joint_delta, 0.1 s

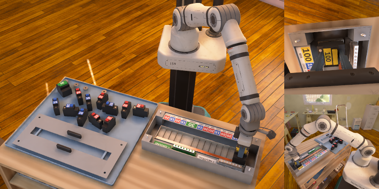R joints -27 56 77 0 47 -50, 634 296 873, 0 0 -100, 98 -22 0, 39. Torso joints 557. Base. Camera 1563 72 2003, -72 -14 -68, -18 98 -2

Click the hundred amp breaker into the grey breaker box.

R500523493501484499461 T499
